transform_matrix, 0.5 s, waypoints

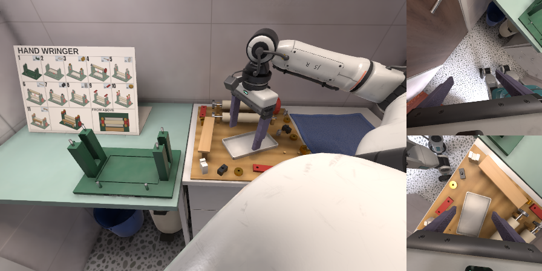R 322 -467 953, 1 1 -100, 94 -34 0, 108. L 335 285 1177, 0 0 -100, 0 -100 0, 128. Base. Head -48 42. Camera 126 -62 1335, 50 -55 -67, -74 -67 0
right matrix: 0.342 0.940 0.005 0.322 0.940 -0.342 0.006 -0.467 0.008 0.003 -1.000 0.953; gripper: 0.108
left matrix: 1.000 0.001 0.002 0.335 0.001 -1.000 -0.003 0.285 0.002 0.003 -1.000 1.177; gripper: 0.128
base: 0.000 0.000 0.000
head: -0.831 0.734

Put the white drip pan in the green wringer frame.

right matrix: 0.460 0.888 0.003 0.311 0.888 -0.460 -0.003 -0.500 -0.002 0.004 -1.000 0.927
left matrix: 1.000 0.001 0.002 0.335 0.001 -1.000 -0.001 0.286 0.002 0.001 -1.000 1.176
